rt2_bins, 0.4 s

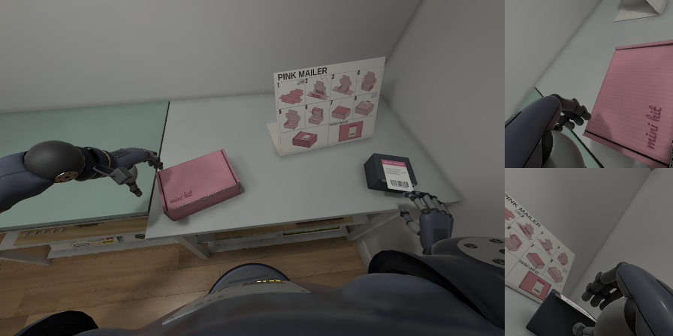R 270 -499 883, 85 -19 -49, 48 -10 87, 30, tips 15 24 124, 21 69 125, 4 69 125, -12 70 122, -28 72 109. L 440 233 943, -5 2 -100, -90 44 6, 80, tips 15 1 124, 21 -94 125, 4 -94 126, -13 -95 122, -27 -93 108. Base. Head -9 56. Camera 120 -12 1412, 55 -9 -83, -16 -99 0

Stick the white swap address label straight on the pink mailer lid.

0 136 126 127 128 125 128 175 128 128 128 128 128 128 128 128 128 128 128 128 128 128 128 128 128 128 128 128 128 44 128 128 128 128 128 128 128 128 128 128 128 128 128 128 128 128 128 128 128 128
